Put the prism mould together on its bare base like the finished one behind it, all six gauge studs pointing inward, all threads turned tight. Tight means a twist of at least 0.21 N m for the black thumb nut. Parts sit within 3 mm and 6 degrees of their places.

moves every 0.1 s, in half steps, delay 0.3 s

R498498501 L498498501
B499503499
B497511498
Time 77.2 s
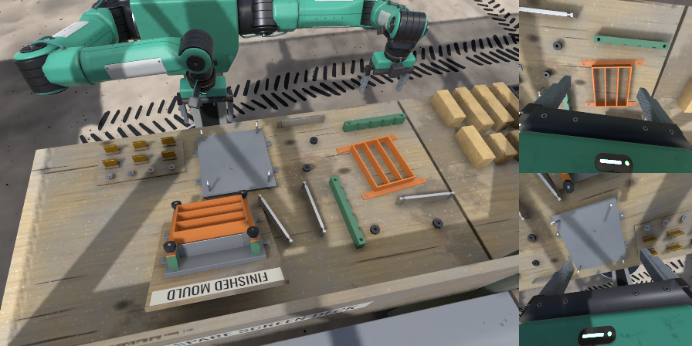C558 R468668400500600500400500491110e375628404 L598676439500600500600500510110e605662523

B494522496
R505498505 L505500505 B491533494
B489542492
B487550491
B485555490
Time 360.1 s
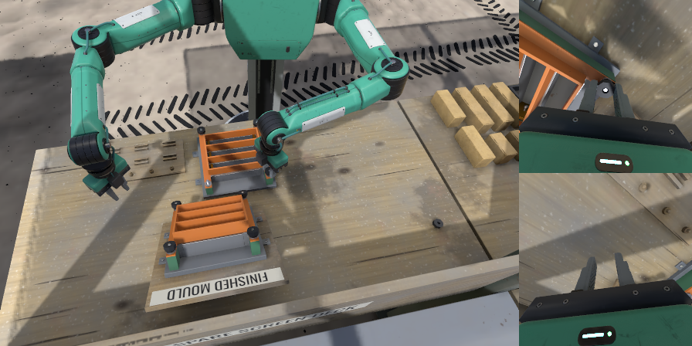C558 R399712366501600499557501582031e380652458 L512721390499600500551500414027e596656431

L504502501499602498500
Re506506493 L504502501499602498500e494502498
L504502501499602498500
L502502501499602498500
L502500501500602500500
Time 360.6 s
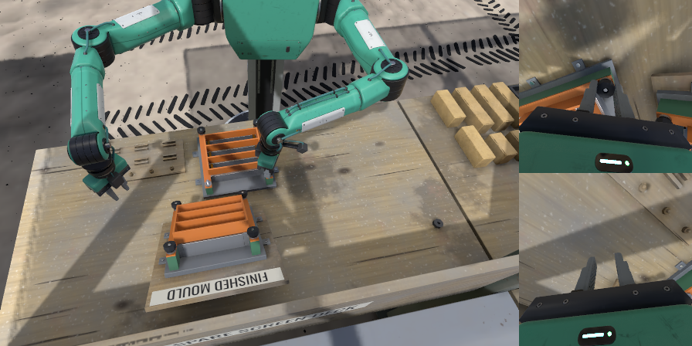C558 R399712366501600499557501582031e380652458 L512721390499600500458499409027e595657431

L502500501500602500500
Re506504493 L502500501498602499500e494496498
L501500502498602499500
L501500502501602498500
Re506504493 L501500502501602498500e494504498
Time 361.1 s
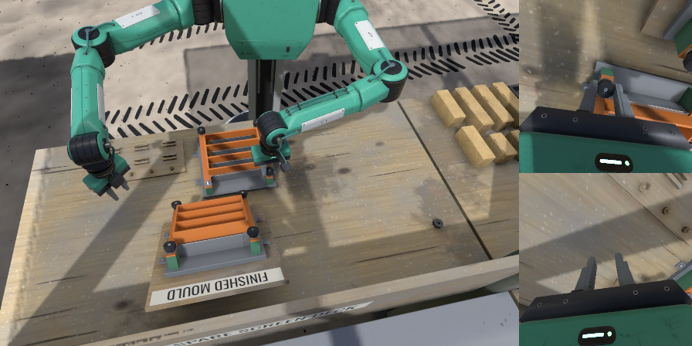C558 R399712366501600499557501582031e380652458 L512721390499600500401499484027e595659431

L501500502498602499500
L501500502500596500500
L501500502500558500500
L501500502498520499500
hold
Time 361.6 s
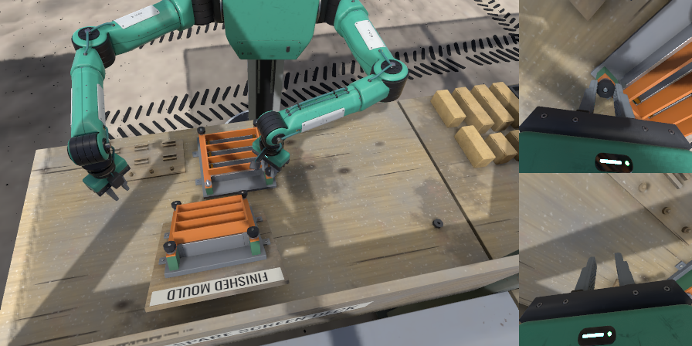C558 R399712366501600499557501582031e380653458 L512721390499600500431500572027e596658431

hold
L501500502500500500510
hold
hold
hold
L501498502498474499500
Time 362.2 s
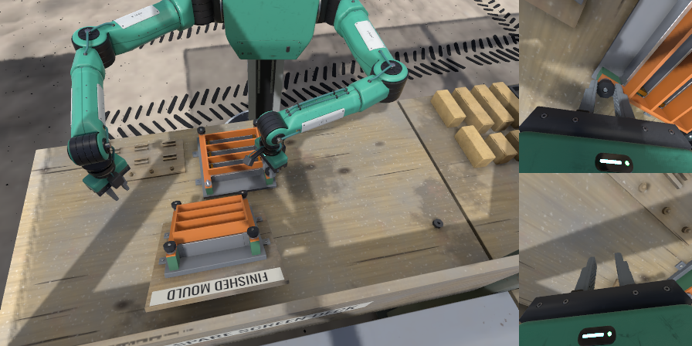C558 R399712366501600499557501582031e380653458 L512721390499600500445500583035e596659431

L502498501498432499500
L502498501500404500500
L503498503500396500500
L503498503499396502500
L502498501498396501500
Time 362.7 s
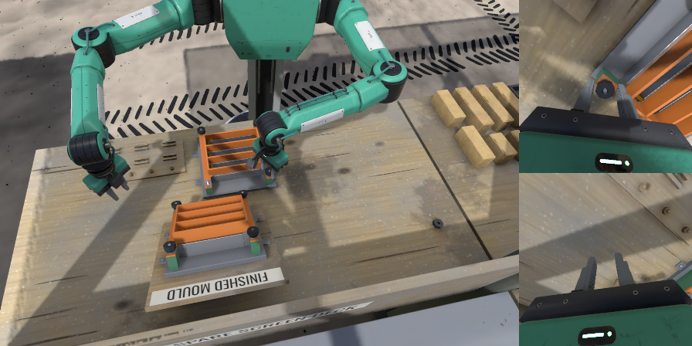C558 R399712366501600499557501582031e380653458 L512721390500600499426501568037e595659431

Re508502494 L502498501500394500500e492474498
L501498502500396500500
L501496502498394499500
L503498503499394502500e498498499
L503500503499394502500
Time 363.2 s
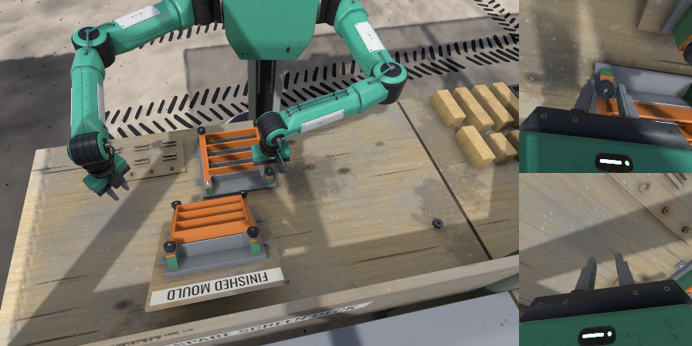C558 R399712366501600499557501582031e380653458 L512722390500600500404500474037e595658431

L503498503500396500500
L501498502500396500500e492502498
L501498502500396500500
L501500502499396502500e494500498
L501500502499394502500
